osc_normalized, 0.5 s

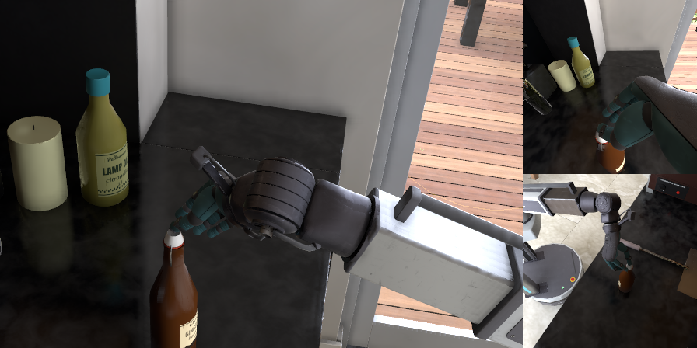R 512 -572 1161, 49 -46 -74, -76 -63 -12, 11, tips 17 35 122, 21 61 123, 4 61 122, -12 62 120, -28 64 108. Camera 918 87 1815, -51 -63 -59, -81 59 7

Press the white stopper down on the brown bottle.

[-0.022, 0.015, 0.104, -0.001, 0.004, 0.000, 0.36, -0.022, -0.073, -0.003, 0.000, 0.050, 0.002, 0.000, 0.060, 0.000, 0.000, 0.049, 0.000, 0.003, 0.043, 0.000]
